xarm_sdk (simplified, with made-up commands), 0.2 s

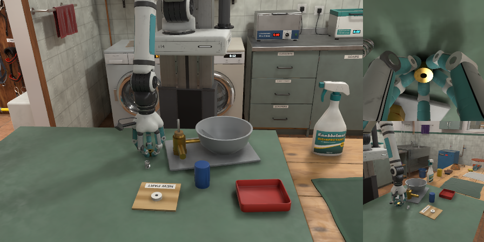R 528 -8 16, 1 0 -100, -97 26 -1, 24, tips 0 -19 147, 19 -6 147, 12 16 147, -12 17 147, -19 -6 146. Base. Camera 1451 334 568, -89 -22 -41, -22 98 -4
arm.set_servo_cartesian([527.6, -8.4, 15.5, -179.7, 0.2, -104.8])
arm.set_gripper_position(128)
arm.move_thumb(0.0, -19.4, 147.1)
arm.move_index(19.0, -6.1, 146.9)
arm.move_middle(11.7, 16.3, 146.9)
arm.move_ring(-11.5, 16.7, 147.2)
arm.move_little(-18.8, -6.3, 146.4)
base.move(0.0, 0.0, 0.0)

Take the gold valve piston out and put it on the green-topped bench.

arm.set_servo_cartesian([527.3, -8.4, 15.0, -179.7, 0.2, -104.8])
arm.set_gripper_position(139)
arm.move_thumb(0.0, -20.0, 147.2)
arm.move_index(19.2, -5.9, 146.1)
arm.move_middle(12.5, 16.8, 146.9)
arm.move_ring(-12.4, 17.4, 147.4)
arm.move_little(-19.8, -6.3, 146.4)
